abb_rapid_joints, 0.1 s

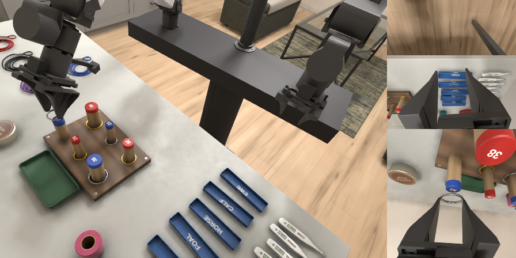R joints 12 56 49 35 94 5, 662 -176 113, 65 7 -76, -11 99 1, 38. L joints 2 -6 117 55 89 -1, 315 291 162, 23 -2 -97, 4 100 -1, 48. Camera 853 284 574, -60 -28 -75, -56 81 14
T_ROB_R: MoveAbsJ [12.3,55.6,48.7,35.4,93.8,5.0], vmax, fine, tool0;
T_ROB_R: g_MoveTo 38.4;
T_ROB_L: MoveAbsJ [1.6,-6.3,117.4,55.4,89.3,-0.8], vmax, fine, tool0;
T_ROB_L: g_MoveTo 47.6;

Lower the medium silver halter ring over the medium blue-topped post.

T_ROB_R: MoveAbsJ [12.3,56.7,48.7,35.4,92.9,4.5], vmax, fine, tool0;
T_ROB_R: g_MoveTo 28.4;
